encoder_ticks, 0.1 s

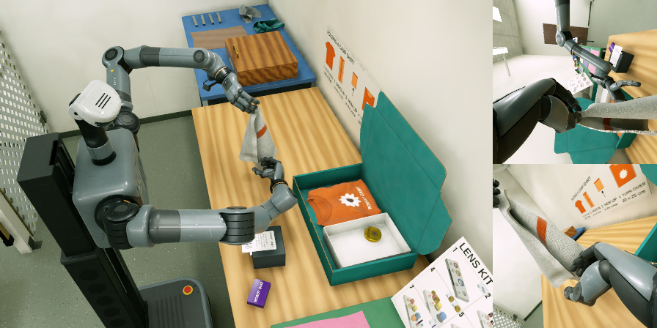R joints 86 35 -116 84 52 39 114, 538 143 150, -58 77 -26, 80 60 -1, 32, tips 17 23 123, 26 71 125, 6 71 124, -15 72 121. L joints 62 111 -45 121 157 -39 -101, 539 221 368, 72 -26 -64, 19 97 -18, 0, tips 18 -43 121, 25 -58 125, 6 -57 124, -13 -52 121. Torso joints 633. Base. Camera 296 -936 1214, 13 71 -69, 97 -23 -6
3026,2448,732,3002,2638,2486,3346,32,17,23,123,26,71,125,6,71,124,-15,72,121,2756,3306,1532,3428,3832,1603,898,0,18,-43,121,25,-58,125,6,-57,124,-13,-52,121,633,0,0,2048

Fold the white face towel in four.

3026,2449,732,3002,2638,2486,3346,32,17,23,123,26,71,125,6,71,124,-15,72,121,2756,3306,1532,3428,3832,1603,898,0,21,-66,109,24,-41,117,6,-50,120,-13,-52,121,633,0,0,2048
